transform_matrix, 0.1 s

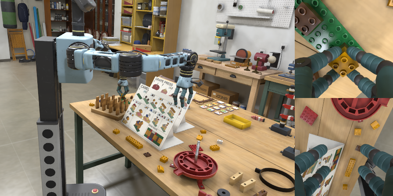R 572 -281 1100, 0 1 -100, -70 -72 0, 46, tips 19 -31 131, 19 31 131, -19 30 131, -19 -30 131. L 349 640 824, 0 1 -100, -88 48 0, 6, tips 19 11 130, 19 -11 130, -19 -12 130, -19 11 130. Base. Camera 189 -1369 1501, 18 93 -33, 98 -16 7
right matrix: 0.715 -0.699 -0.004 0.572 -0.699 -0.715 0.007 -0.281 -0.007 -0.002 -1.000 1.100; gripper: 0.046; thumb: 0.019 -0.031 0.131; index: 0.019 0.031 0.131; middle: -0.019 0.030 0.131; ring: -0.019 -0.030 0.131
left matrix: -0.484 -0.875 0.004 0.349 -0.875 0.484 0.008 0.640 -0.009 0.000 -1.000 0.824; gripper: 0.006; thumb: 0.019 0.011 0.130; index: 0.019 -0.011 0.130; middle: -0.019 -0.012 0.130; ring: -0.019 0.011 0.130
base: 0.000 0.000 0.000

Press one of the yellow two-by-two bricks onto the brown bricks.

right matrix: 0.715 -0.699 -0.005 0.573 -0.699 -0.715 0.005 -0.279 -0.007 0.000 -1.000 1.100
left matrix: -0.484 -0.875 0.001 0.348 -0.875 0.484 0.003 0.639 -0.003 0.001 -1.000 0.823; gripper: 0.010; thumb: 0.019 0.014 0.130; index: 0.019 -0.014 0.130; middle: -0.019 -0.015 0.130; ring: -0.019 0.014 0.130
